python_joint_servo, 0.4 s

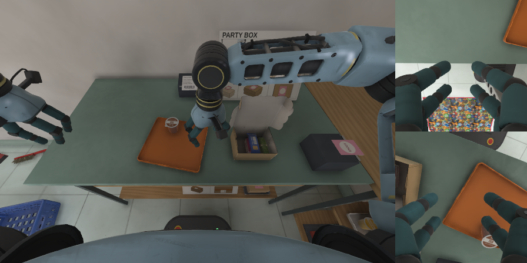R joints 112 24 -100 112 108 -83 -24, 370 -26 149, -1 -1 -100, -32 95 -1, 58, tips 19 -37 131, 19 37 131, -19 37 131, -19 -37 131. L joints 135 92 -109 126 -76 112 -53, 331 368 211, 0 0 -100, 0 -100 0, 26, tips 19 21 131, 19 -21 131, -19 -21 131, -19 21 131. Torso joints 622. Base. Head 0 54. Camera 125 2 512, 58 0 -81, 0 -100 0
right.servo_j([1.952, 0.425, -1.743, 1.956, 1.893, -1.448, -0.421])
right.gripper.move(0.058)
right.move_thumb(0.019, -0.037, 0.131)
right.move_index(0.019, 0.037, 0.131)
right.move_middle(-0.019, 0.037, 0.131)
right.move_ring(-0.019, -0.037, 0.131)
left.servo_j([2.349, 1.612, -1.901, 2.192, -1.320, 1.949, -0.933])
left.gripper.move(0.026)
left.move_thumb(0.019, 0.021, 0.131)
left.move_index(0.019, -0.021, 0.131)
left.move_middle(-0.019, -0.021, 0.131)
left.move_ring(-0.019, 0.021, 0.131)
torso.move(0.622)
base.move(0.000, 0.000, 0.000)
head.move(0.001, 0.949)

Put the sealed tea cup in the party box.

right.servo_j([1.931, 0.238, -1.697, 1.808, 1.900, -1.459, -0.633])
right.gripper.move(0.059)
right.move_index(0.019, 0.038, 0.131)
right.move_ring(-0.019, -0.038, 0.131)
left.servo_j([2.350, 1.612, -1.900, 2.192, -1.319, 1.949, -0.933])
head.move(0.002, 0.948)
